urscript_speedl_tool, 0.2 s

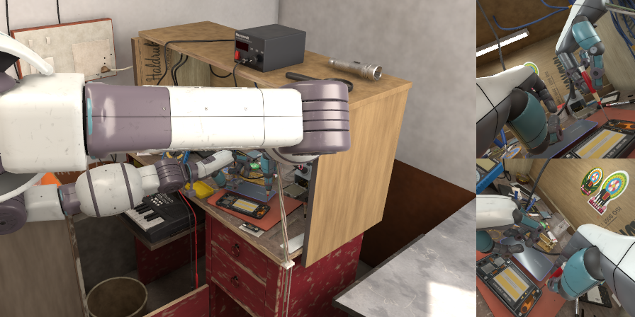R 114 732 1221, -3 100 8, 21 -7 98, 0, tips 21 44 153, 25 70 155, 9 56 79. L 42 762 1288, 71 65 27, -54 75 -39, 0, tips 24 -45 133, 27 -72 135, 9 -54 93. Base. Camera 1592, 1 47 88, 100 -3 0

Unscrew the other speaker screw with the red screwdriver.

speedl(in_tool([0.002, -0.005, -0.003, -0.03, -0.06, 0.90]), a=5) # right
rq_move(255) # right
set_thumb([0.000, 0.000, 0.000]) # right
set_index([0.000, 0.000, 0.000]) # right
set_middle([0.000, 0.000, 0.000]) # right
speedl(in_tool([0.000, 0.000, 0.000, 0.00, 0.00, 0.00]), a=5) # left
rq_move(255) # left
set_thumb([0.000, 0.000, 0.000]) # left
set_index([0.000, 0.000, 0.000]) # left
set_middle([0.000, 0.000, 0.000]) # left
set_base([0.000, 0.000, 0.00])
